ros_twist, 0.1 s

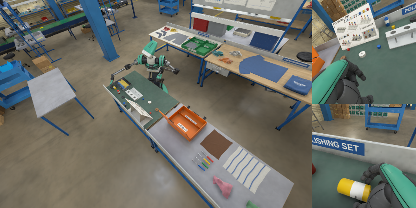R 566 -646 24, 30 50 -81, 86 -51 0, 52, tips 15 13 124, 24 80 125, 6 80 125, -10 40 66, -22 39 60. L 450 203 183, 6 -19 -98, -98 19 -9, 23, tips 15 -21 124, 15 -73 125, 6 -43 74, -10 -40 66, -21 -39 60. Base. Camera 2037 787 1656, -58 -25 -78, -26 96 -12

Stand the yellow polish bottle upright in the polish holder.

right_twist: {linear: {x: -0.003, y: 0.003, z: -0.003}, angular: {x: 0.00, y: 0.00, z: 0.00}}
right_gripper: {position: 0.052}
right_thumb: {thumb_x: -0.001, thumb_y: 0.011, thumb_z: 0.000}
right_index: {index_x: 0.000, index_y: -0.012, index_z: 0.000}
right_middle: {middle_x: 0.000, middle_y: -0.009, middle_z: 0.003}
right_ring: {ring_x: 0.000, ring_y: 0.000, ring_z: 0.000}
right_little: {little_x: 0.000, little_y: 0.000, little_z: 0.000}
left_twist: {linear: {x: 0.000, y: 0.000, z: 0.000}, angular: {x: 0.00, y: 0.00, z: 0.00}}
left_gripper: {position: 0.022}
left_thumb: {thumb_x: 0.000, thumb_y: 0.000, thumb_z: 0.000}
left_index: {index_x: 0.000, index_y: 0.000, index_z: 0.000}
left_middle: {middle_x: 0.000, middle_y: 0.000, middle_z: 0.000}
left_ring: {ring_x: 0.000, ring_y: 0.000, ring_z: 0.000}
left_little: {little_x: 0.000, little_y: 0.000, little_z: 0.000}
cmd_vel: {linear: {x: 0.000, y: 0.000}, angular: {z: 0.00}}
